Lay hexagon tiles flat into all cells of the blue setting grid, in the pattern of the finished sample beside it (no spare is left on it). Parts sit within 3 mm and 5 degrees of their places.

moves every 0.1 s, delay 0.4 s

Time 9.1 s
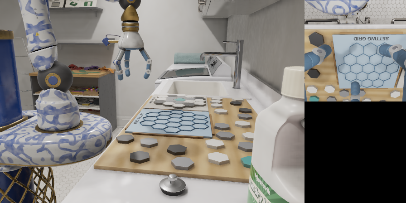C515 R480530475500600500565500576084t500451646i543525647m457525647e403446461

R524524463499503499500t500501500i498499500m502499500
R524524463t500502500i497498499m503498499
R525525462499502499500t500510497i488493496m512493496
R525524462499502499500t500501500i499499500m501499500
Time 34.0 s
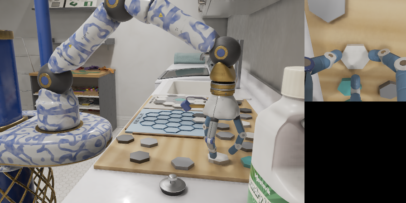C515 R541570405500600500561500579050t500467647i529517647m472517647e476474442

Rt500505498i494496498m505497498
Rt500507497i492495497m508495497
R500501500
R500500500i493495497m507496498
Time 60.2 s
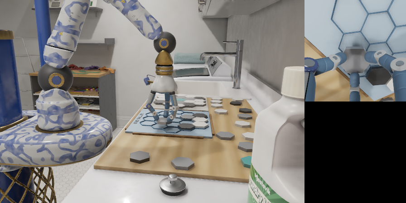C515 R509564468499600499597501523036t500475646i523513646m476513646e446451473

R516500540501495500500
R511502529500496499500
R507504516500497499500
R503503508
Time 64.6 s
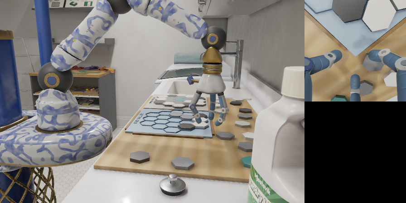C515 R545561439499600501599501511051t500467646i529517646m472517647e474468464

R520508451500504499500
R519509454499505499500
R516510462499505500500
R511510473500504500500
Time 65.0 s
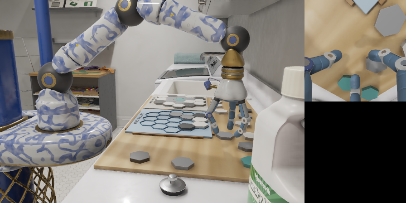C515 R554563418499600501600500503051t500467646i529517646m472517647e483479453

R507510483500503499500
R504506492
hold
hold
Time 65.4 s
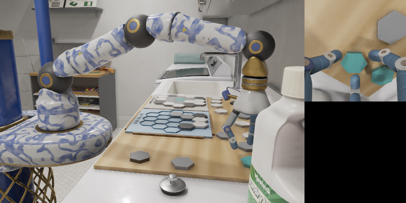C515 R560567401499600501600501496051t500467646i529517646m472517647e490496440

hold
hold
hold
R500503499
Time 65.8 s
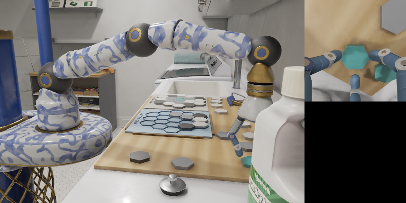C515 R561569399500600500600500495051t500467646i529517646m472517647e490498438

R500507499
R500509499500501500500
R500507500t500502500i498499500m502499500
R500505500t500504500i496498500m504497500
R500503500t500504500
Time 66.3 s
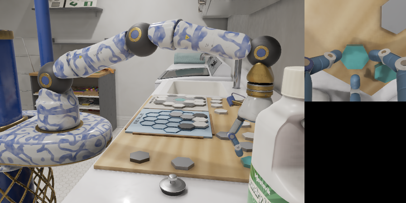C515 R561570399500600500600500495051t500467646i529517646m472517647e491499438

Rt500504500i496498500m504498500
Rt500501500i499500500m501499500
R500500500t500505498i493496498m508495497
hold
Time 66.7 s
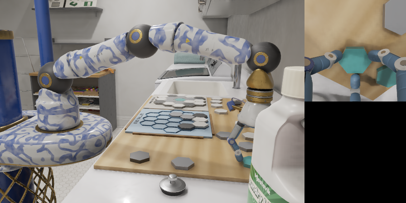C515 R562572399500600500600500494046t500469646i527516646m474515647e491499438

R500500500t500506498m508495497
Ri494497498
Rt500503500i494496498m507496498
Rt500504499i492496497m509496497
Rt500505499i491495497m510495497
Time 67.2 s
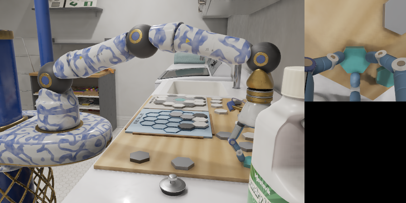C515 R562572399500600500600500494037t500474645i523514646m477513646e491499438

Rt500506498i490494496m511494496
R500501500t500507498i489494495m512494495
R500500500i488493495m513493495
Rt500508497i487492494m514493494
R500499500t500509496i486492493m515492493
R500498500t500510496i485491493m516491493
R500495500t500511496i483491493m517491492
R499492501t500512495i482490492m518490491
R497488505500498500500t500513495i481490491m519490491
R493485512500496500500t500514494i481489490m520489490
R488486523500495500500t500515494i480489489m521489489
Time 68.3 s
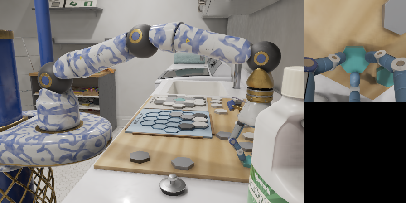C515 R562571399500600500600500494037t500474645i523513646m477512646e491499438

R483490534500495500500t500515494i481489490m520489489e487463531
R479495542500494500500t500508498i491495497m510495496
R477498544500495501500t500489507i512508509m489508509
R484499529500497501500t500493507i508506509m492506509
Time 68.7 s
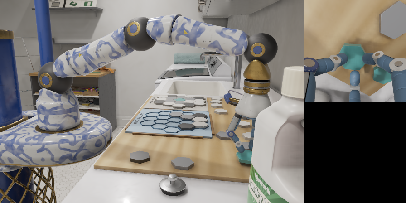C515 R559566404500600500600500499006t500486641i509505639m492504639e488490443

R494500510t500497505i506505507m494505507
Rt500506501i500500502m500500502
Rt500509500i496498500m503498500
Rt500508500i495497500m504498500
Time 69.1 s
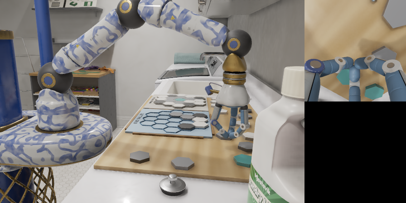C515 R551564421501600500600499506014t500482645i513507644m489506644e481476455

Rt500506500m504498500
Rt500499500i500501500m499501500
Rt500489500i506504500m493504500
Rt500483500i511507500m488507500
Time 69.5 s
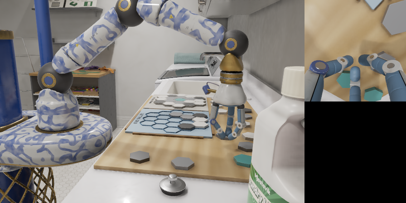C515 R551564421500600500600500506008t500490647i512507647m489506646e481476455

Rt500481500i515508500m485509500
Rt500484500i514508500m486508500
hold
hold
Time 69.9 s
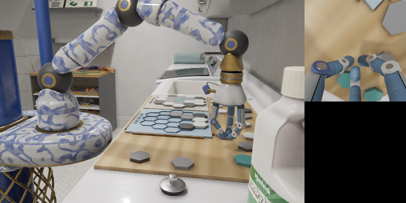C515 R551565421500600500600500506019t500483647i515509647m485509646e481476455

Ri502501500
hold
hold
R507498482500502500500
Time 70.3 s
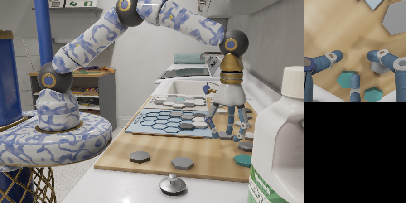C515 R551565421500600500600500506049t500467647i528516647m472516646e481476455

R514499464500504500500
R517508456500505500500
R515514460500504500500
R509510475
R503504492499501499500
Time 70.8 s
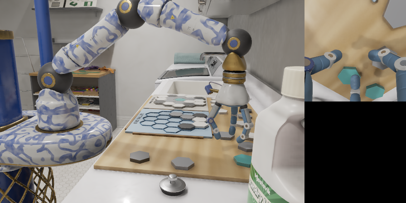C515 R554564413500600500600500503050t500467647i529517647m471517646e484481450

hold
hold
R501504499
R501508499
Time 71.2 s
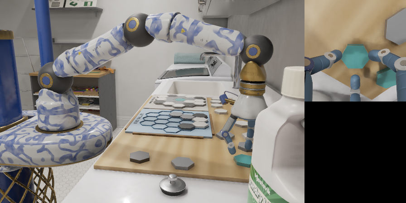C515 R558568402500600500600500499050t500467647i529517647m471517646e488491442

R500509500
R500508500t500503500i498498500m502499500
R500506500t500506500i496497500m504498500
R500504500
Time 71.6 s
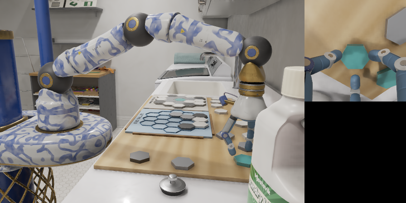C515 R558570402500600499600500499050t500467647i529517647m471517646e489491443

Rt500501500i495498500m504498500
Rt500505498i495497498m504497498
Rt500507498i492495497m507496498
R500500500i493496497m506496498
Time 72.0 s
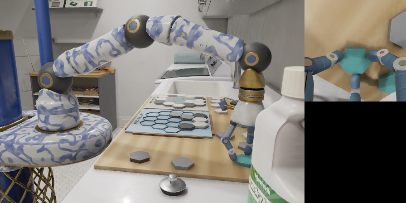C515 R558572402500600499600500499045t500470647i526515647m474516646e489492442

hold
Rt500505498i494497498m505497498
Rt500504499i493496498m507496498
Ri492495497m508496497
Rt500505498i491495497m509495497
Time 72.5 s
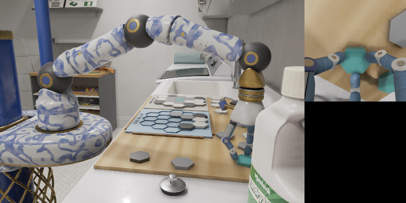C515 R558572402500600499600500499037t500475646i523513646m476514646e489492443

Rt500506498i490494496m510494496
Rt500507498i489494496m511494496
R500501499t500508497i487493495m512493495
R500500499t500509496i486492494m513492494
R500499500t500510496i485492494m514492494
R500498500t500511496i484491493m516491493
R500495500
R499493501t500513495i482490492m518490492
R497488505500499500500t500514494i481490491m519490491
R494484511500497500500i480489490m520489491
R489486522500496500500t500515493i479488489m521488489
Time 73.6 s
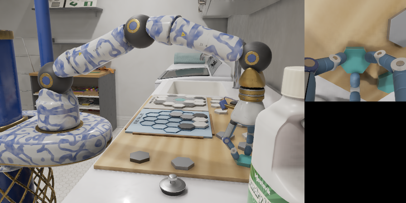C515 R558572402500600500600500499037t500475646i523513646m476513646e489492442

R484490533500495500500
R480494541500495500500t500517492i477487487m523487488
R478497545501495501500
R478499545501495501500t500519491i475486486m525486486
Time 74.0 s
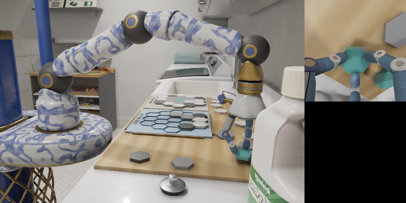C515 R556566405500600499600500502037t500475646i523513646m476513646e486485447

R478500546500495501500
R477500546500495501500e480480526
R477500547500495501500
R478500547500495501500
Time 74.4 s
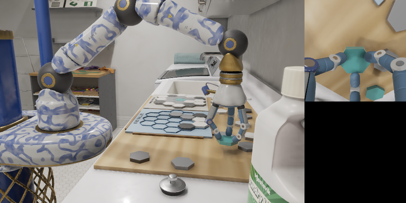C515 R548564423500600500600500509037t500475646i523513646m476513646e477471458

R478499546501495501500
R477499546501495500500
R478500545500495500500
R477500546500495501500
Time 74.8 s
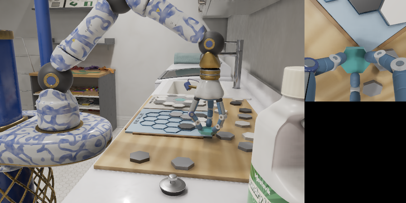C515 R538565444500600499599500517037t500475646i523513646m476513646e468463468

R478500546501495501500
R480500543501495501500
R482500536500495501500
R487502526500496500500
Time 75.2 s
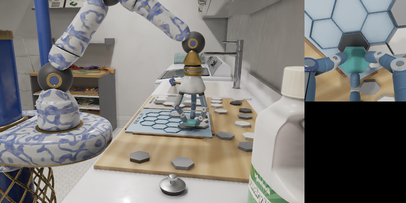C515 R529565464501600499597499525037t500475646i523513646m476513646e459457474

R492504517501497500500
hold
R499501501
R500500500
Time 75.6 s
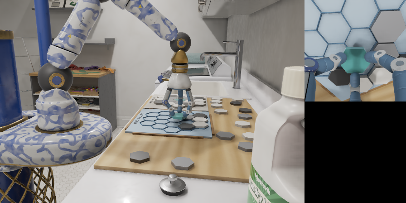C515 R520565481500600499595500532036t500475646i523513646m476513646e453455478

hold
hold
R500501500
R500502501
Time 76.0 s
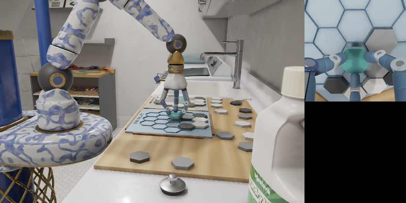C515 R519566484500600500594500534036t500475646i523513646m476513646e453455479

R500505501
R500506500
R500505499
R500503500
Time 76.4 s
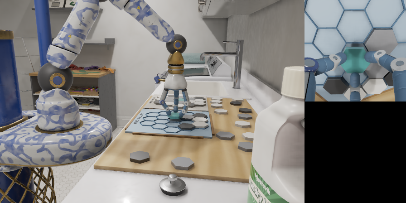C515 R519566484500600500594500533036t500475646i523513646m476513646e454455479

Rt500513495i481490491m518490491
R500500500t500501499i495497498m506497498
Rt500493501i504503500m497502500
Rt500491501i506504501m495503501
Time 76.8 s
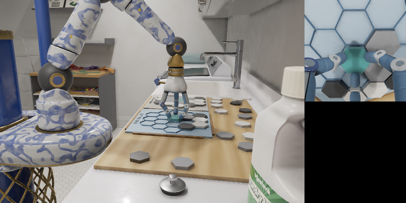C515 R519569484500600500594500534036t500475646i523513646m476513646e455456479

Rt500491501i507505501m494504501
Rt500497501i504502501m496502501
Ri501501500m499501500
Rt500501500
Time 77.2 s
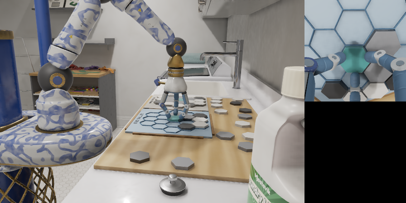C515 R519569484500600500594500534043t500470646i525514646m475514646e455456479

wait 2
R500495500
R501491499499499500500
R503486496499498500500
R507485491500498500500
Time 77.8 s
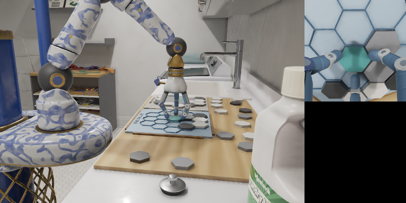C515 R519569484500600500594500534050t500467647i529517647m471516647e455456479

R515488481500497500500
R523493472500496500500
R528498466500496500500
R530499463500496500500
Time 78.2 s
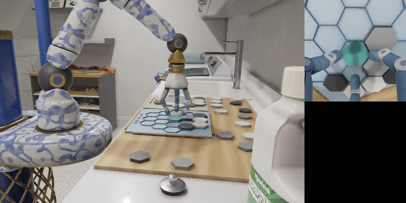C515 R521564483500600500593500536050t500467647i529517647m471516647e453455478

R531499461500496500500e525515491
R532500461500496499500
R532500461500496499500
R531500461499496499500
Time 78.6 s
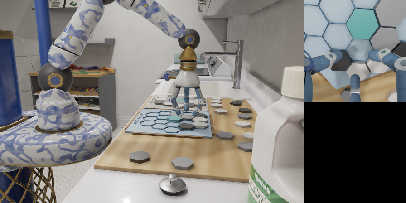C515 R532562469500600500591500541050t500467647i529517647m472516647e461459474

R532500461499496499500
R532501462500496499500
R532504461500496500500
R531507462500496500500
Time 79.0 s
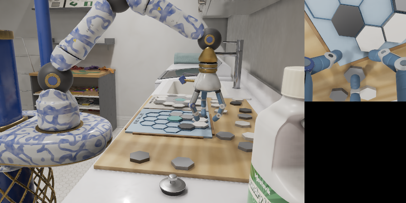C515 R546562451500600500589500547050t500467647i529517647m471516647e472467468

R528509465499495499500
R524510470499496499500
R518510478500497499500
R512509487500498499500
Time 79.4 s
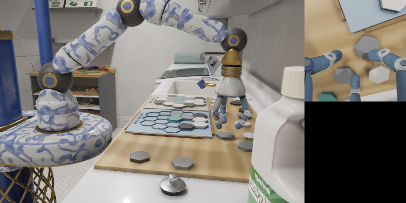C515 R559563435499600500585501552050t500467647i529517647m471516647e484480458

R505505494
hold
R500500500500499499500
hold
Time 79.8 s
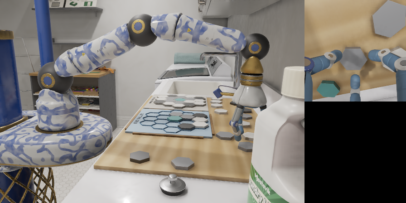C515 R567568424499600500583501556050t500467647i529517647m471516647e491493450

hold
R500503500500501500500
R501507499
R501510499
